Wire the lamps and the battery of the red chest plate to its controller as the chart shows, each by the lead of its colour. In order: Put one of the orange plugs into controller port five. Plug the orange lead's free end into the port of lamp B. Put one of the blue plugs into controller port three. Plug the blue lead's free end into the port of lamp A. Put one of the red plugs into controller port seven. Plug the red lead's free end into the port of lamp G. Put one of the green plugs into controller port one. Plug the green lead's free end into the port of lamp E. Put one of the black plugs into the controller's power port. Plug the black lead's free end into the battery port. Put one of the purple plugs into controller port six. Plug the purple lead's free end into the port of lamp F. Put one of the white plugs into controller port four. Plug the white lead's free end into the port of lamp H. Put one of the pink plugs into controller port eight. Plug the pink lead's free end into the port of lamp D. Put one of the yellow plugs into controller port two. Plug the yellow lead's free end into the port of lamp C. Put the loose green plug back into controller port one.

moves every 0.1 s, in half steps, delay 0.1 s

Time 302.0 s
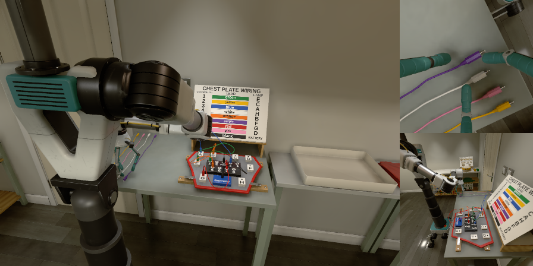C527 R413663465499600496407498464050t500469699i527516700m473516699e501590440

hold
hold
R499500498
hold
hold
Rt500501500i503502500m501499500
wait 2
Ri503501500
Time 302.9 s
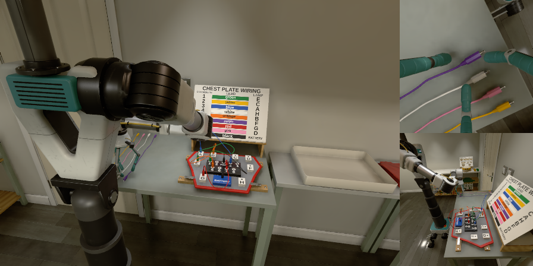C527 R413663465499600496407498465051t500470699i530517699m474515699e501590439

Rt500501500i503501500m501500500
Ri503502500
Ri502502500
Ri502502500
Rt500501500i503501500
Ri503501500m501499500
Ri503501500
Rt500501500i502502500
Ri502502500
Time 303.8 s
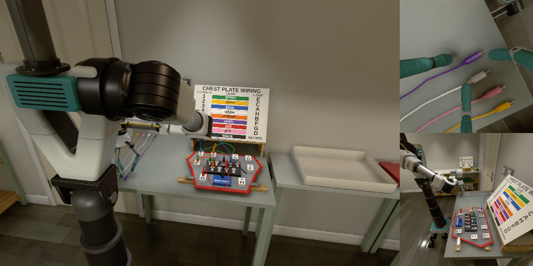C527 R413663465499600496407498464053t500472699i537521699m475514699e501590439

Ri502501500m501500500
R499500498t500503501m503498501
R500510503
R499520508502500499500t500503501m503498501
R499528511t500503501m503498501
R497530512t500503501m503498501
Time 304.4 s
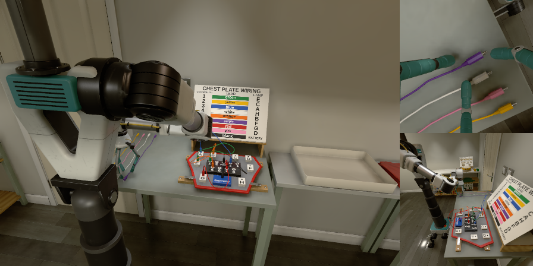C527 R413666466500600497407498465049t500476701i538522699m479512700e500591439

R499528511t500504501m504498501
R498522507t500505500m504498500
R498516504t500506500m505497500
R497510500t500506499m505497499
Rt500506499m505497499
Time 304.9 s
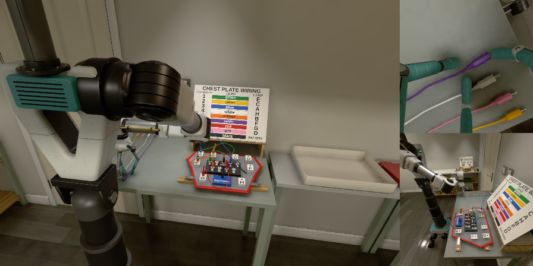C527 R413671468500600497407499464039t500484701i539522699m486508701e499592439

Rt500507499i500501500m506497499
Rt500506499i499501500
Rt500505500i498501501m505497500
R498496501491498502500t500503500i498500501m504498500
R499494506481498502500i497499501
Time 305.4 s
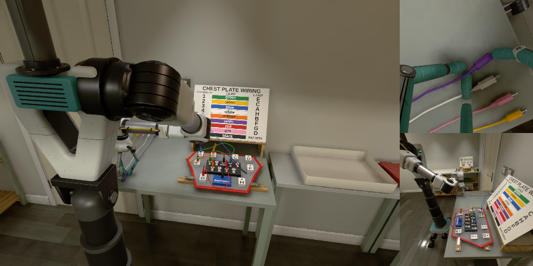C527 R413671468499600496407498464027t500493700i539523700m493504700e499592438

R500490510470500504500i498498500
R499488511461500506500
R499482511454500506500i501499499
R499480511451500509500i502500499
R499478511451500509500
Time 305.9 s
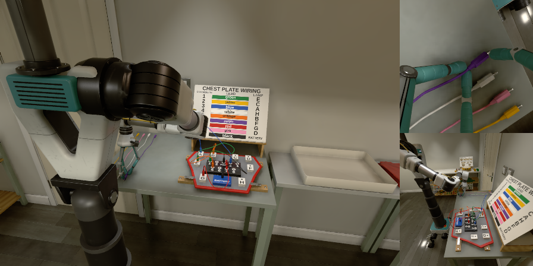C527 R414669469496596471407486466025t500494700i538521699m494504700e494589442

R499480511453500509500i501501500
R498484507467500506500
hold
hold
hold
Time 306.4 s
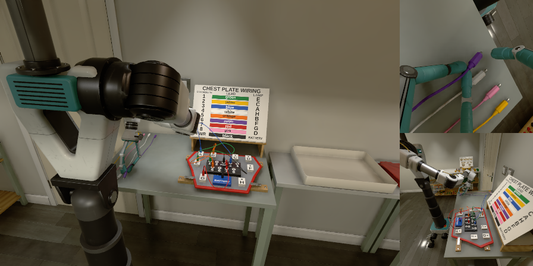C527 R413666469492587451408475470026t500494700i539522699m494504700e487587445

hold
hold
Ri495497500
Ri497498502
Ri497498502
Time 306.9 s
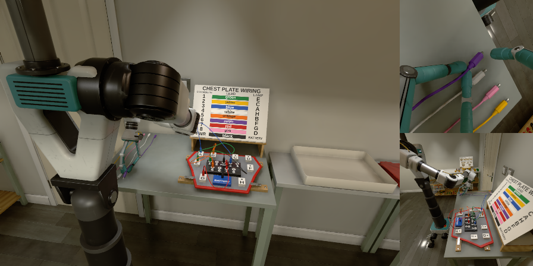C527 R413666469492587451408475470024t500494700i536520700m494504700e487587445

Ri497498501
Ri495497501
Ri495497500
Ri495497500
Ri495497500
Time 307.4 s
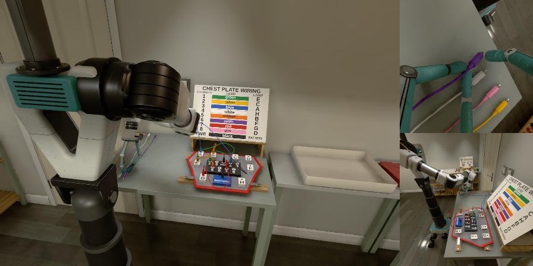C527 R413666469492587451408475470019t500494700i530517701m494504700e487587445

Ri495497500
Ri495497500
Ri495497500
Ri495497500
Ri495497500
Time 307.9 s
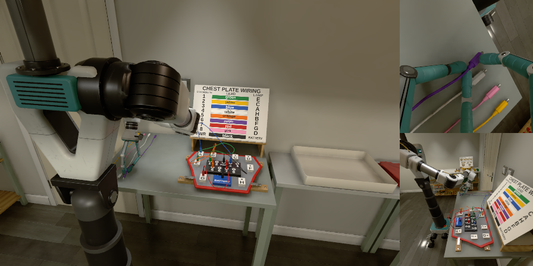C527 R413666469492587451408475470013t500494700i522512701m494504700e487587445

Ri495497500
Ri495497500
Ri494497499
Ri494497499
Ri494497499
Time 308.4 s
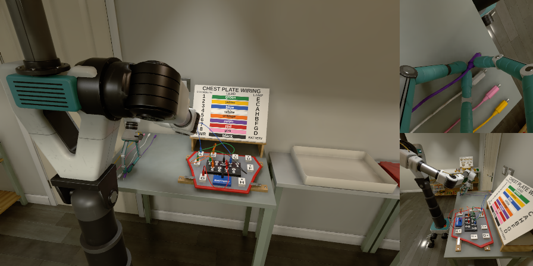C527 R413666469492587451408475470007t500494700i514508701m494504700e487587445

Ri495497499
Ri495497499
Rt500500499i495497499m501499499
Ri495497499
Ri495497499m502499498
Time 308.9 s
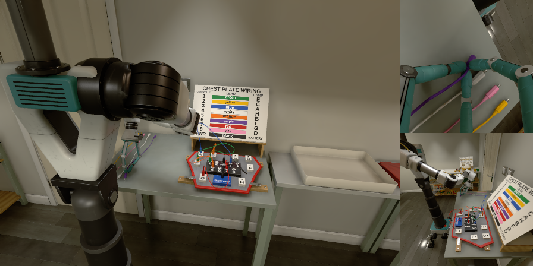C527 R413666469492587451408475470004t500493700i509505700m493503700e487587445

Rt500501499i495497499
R499496498m504500499
R499488498t500502499i494497498m505500499
R503478498t500503500i494496498m505501500
R517460499501496502500t500502501i493496498m505501500
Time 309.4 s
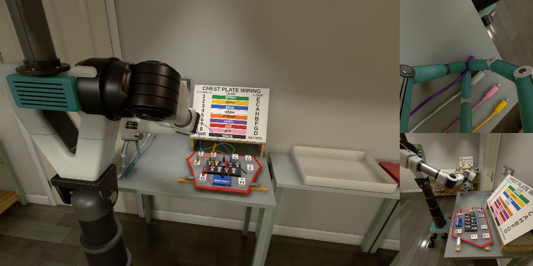C527 R413664469492587451408475470003t500493699i508505700m494503700e488587445

R539446497505490503500t500502501m505501500e553476506
R573432498509482508500m505501499
R605426501514474512500
R628424500516470513500
R639422502518466513500
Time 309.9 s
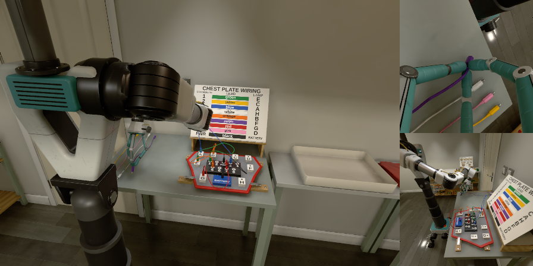C527 R428653470493590456414473458003t500493700i508505701m494504700e505582444

R644420501517464512500e638430472
R645420499517464512500e636418466
R644420501519462511500e630418458
R642422499517462509500e620430445
R644424501517462509500
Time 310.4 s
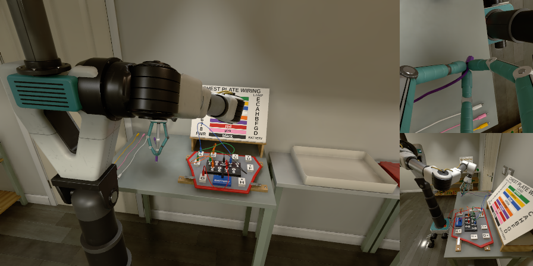C527 R457638471495594467429473434003t500493700i508505701m494504700e532568436

R646430501517462509500
R651444500517460509500
R655458499519458511500
R660472498520456509500
R662480501520456509500
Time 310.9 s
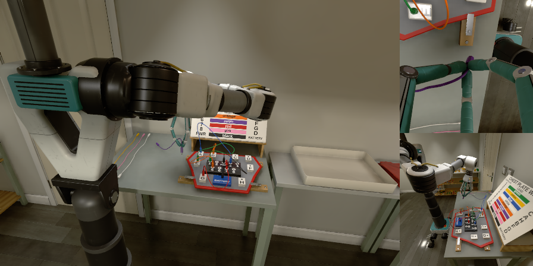C527 R488628472495598478452479415003t500493700i508505701m494504700e552559419

R664486500522454508500
R661490500522456508500
R648502500519458508500
R631520501515464506500
R598548501508476507500
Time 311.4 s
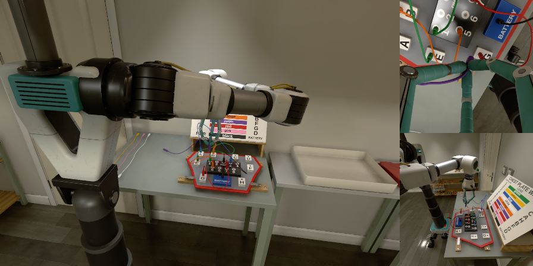C527 R519627473493599490480489403003t500493700i508505701m494504700e565553399

R565576502501486507500
R534588501498494507500
R517586502497496505500
R507568499497498502500
R502548499
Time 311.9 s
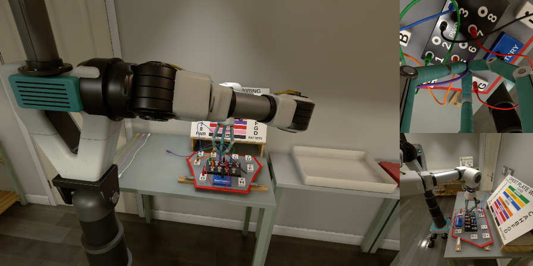C527 R527643474489599488487487402003t500493700i508505701m494504700e565557396

R499528498
hold
hold
hold
hold
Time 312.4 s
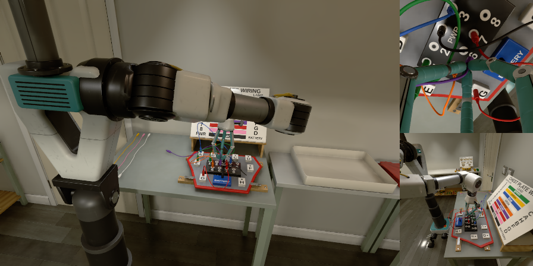C527 R528647474489599488487486402003t500493700i508505701m494504700e564559396

hold
R498504494513502500500
R497508492526502500500
R496514488538502500500
R494512487540502499500
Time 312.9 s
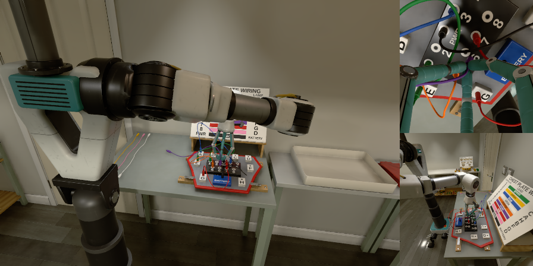C527 R528648474489599498486497401003t500493700i508505701m494504700e566558390

R494508489530500499500
hold
R494500499507500502500
R497498500
hold
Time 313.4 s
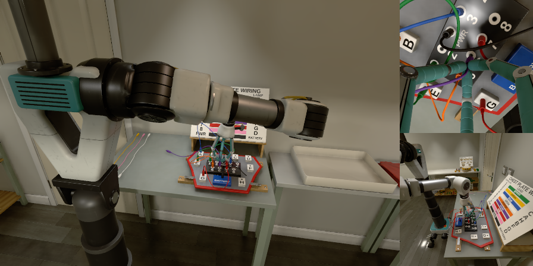C527 R527650474489599511486509401003t500493700i508505701m494505700e569556383

hold
hold
hold
R500498500
R500500500
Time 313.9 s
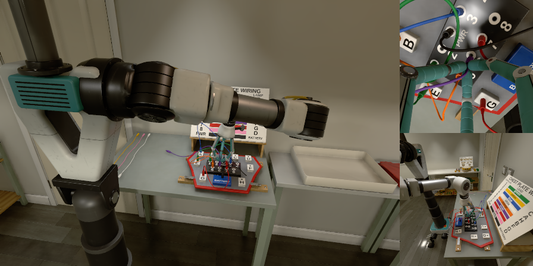C527 R527650474489599511486509401003t500493700i508505701m494505700e569556383

R500502500498500501500
R497506500
R496508501496500498500
R493510501495500494500
R493510501491500489500
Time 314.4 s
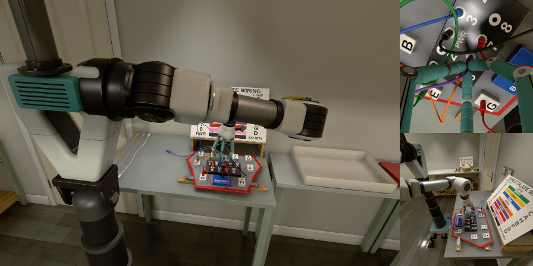C527 R527651474489599509486508401003t500493700i508505701m494505700e568557384

R491510502488500484500
R494510502486500483500
R494508502486500483500
hold
hold
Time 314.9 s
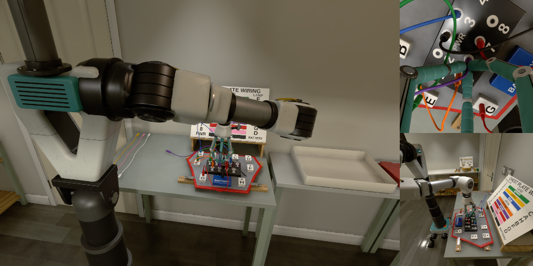C527 R527652474499600502486502401003t500493701i508504701m494505700e565561392

hold
hold
hold
R499506496
R498508494
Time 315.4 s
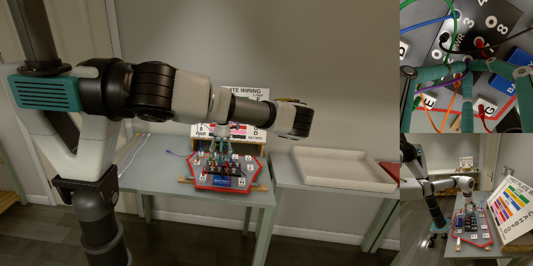C527 R527652474500600501486501401003t500493701i508504701m495505700e565561392

R498512494
R498514494t500500499i495497498m500497499
R498514494t500499499m499495499
R496516495t500499499
R498514494t500502498m501495498
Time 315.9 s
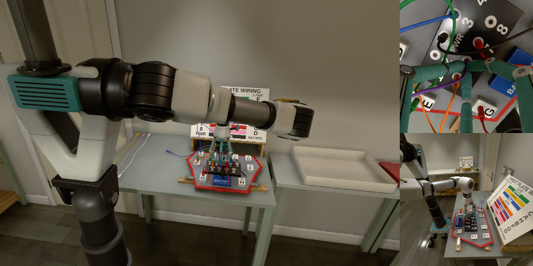C527 R527654474500600501486501401004t500490700i506502699m492503700e565561392

R498516494t500506498i497500500m502497499
R498518494i499501500m502499499
R498520494
R498520494
R498518494497500500500
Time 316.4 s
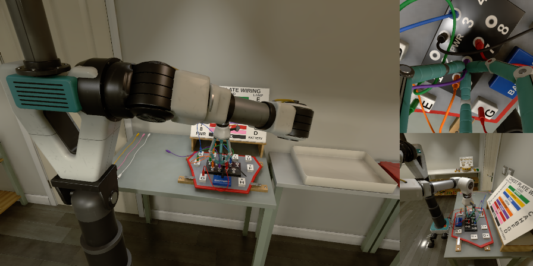C527 R527655474500600501486501401004t500492699i506504698m492504699e565562392

R498510497
R498504497t500502501m501498500
R498502497
R496500498
Rt500504499m502498499
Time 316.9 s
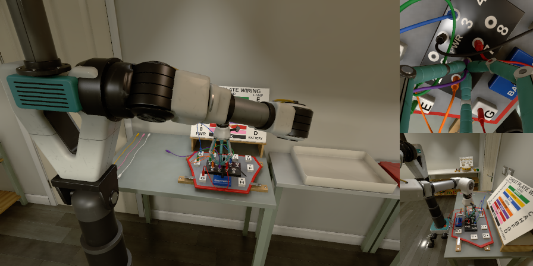C527 R528655474500600500486500401004t500492700i506504699m491504699e565562392

Rt500505499
Rt500506498
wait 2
Rt500493499i506502500m497501500
R496500495t500486499i512505500m491505500
R498490497t500479499i519509500m485509500
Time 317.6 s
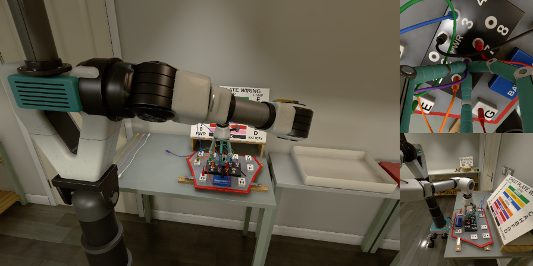C527 R527655474500600500486500401008t500490699i508505699m490505699e565562392

R496472498t500481500i522512500m484509500
R497438500i520511499
R494406499t500496501i515508499
R488382507500502500500i503502500m499501500
R474374516500508500500t500501500i494497501
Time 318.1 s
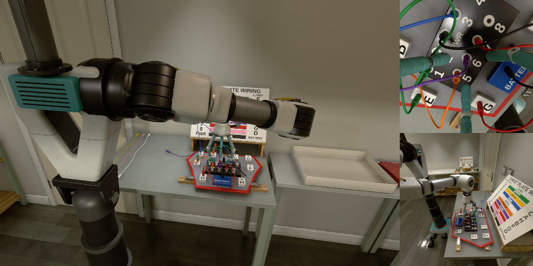C527 R527646474500600500486501401057t500468699i537520698m473515699e566558392

R455392531500526500500i491495501e493476539
R437420543498550501500
R427454550498578501500i497498500
R423476554500602503500
R423492554501616502500i499500500
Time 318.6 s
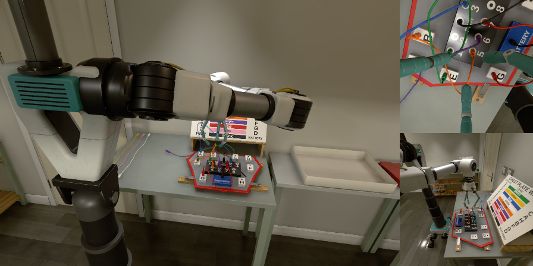C527 R518629481500600500458500409050t500469699i528516699m473516699e562557403

R421496555501622502500
R422500552501624502500
R420500554500624503500
R423500554500626503500e447528565
R423498554500626503500e444526565
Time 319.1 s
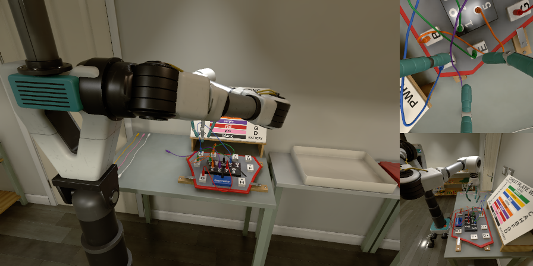C527 R503629492499600501405499469050t500469699i527516699m473516699e552564416

R423498554498626501500e440526563
R423500554498626501500e436528561
R420502554498624501500
R420510554500622503500
R418532558501614502500
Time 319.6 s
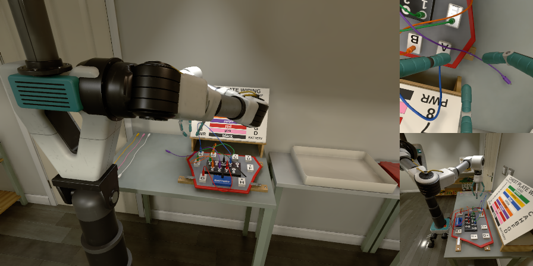C527 R488629503499600500414499552050t500469699i527516699m473516699e539569429

R415558560501606502500
R409586562500598500500
R407606564500590503500
R406618565501586502500
R411620561501580502500
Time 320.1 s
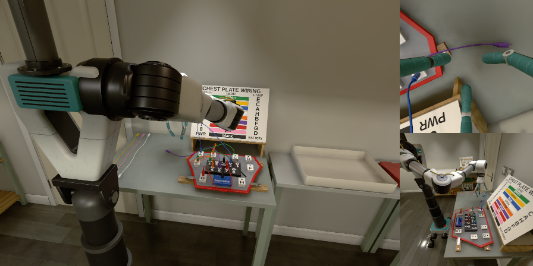C527 R471643516498600500468499595050t500469699i527516699m473516699e519579439

R422604552501568502500
R438582541501554502500
R462552526503534500500
hold
hold
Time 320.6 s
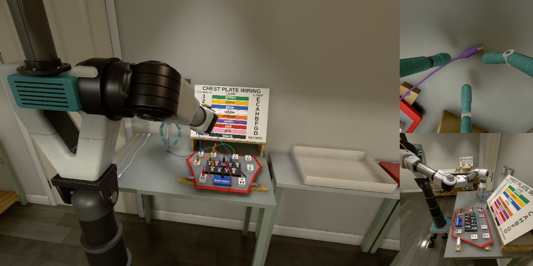C527 R458661525497600501507499600050t500469699i527516699m473516699e502585443

hold
hold
Rt500501500i503501500m501499500
hold
hold
